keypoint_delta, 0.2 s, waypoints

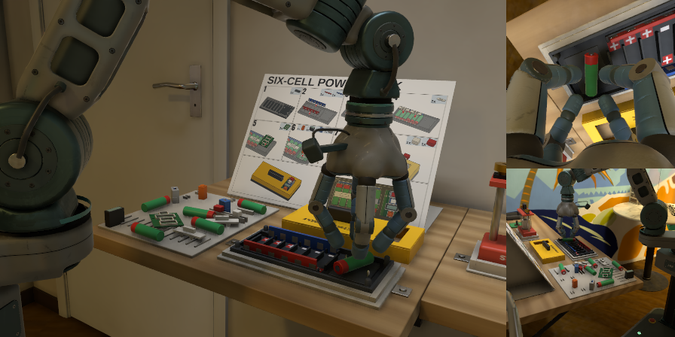R 151 236 565, 0 100 0, 17 -1 99, 37, tips 0 -28 157, 28 0 158, 0 28 157, -28 0 158. Base. Camera 1095, 0 24 97, 100 -2 0

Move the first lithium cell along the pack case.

R500515501498500496501500504t500500500i500500500m500499500r500500500
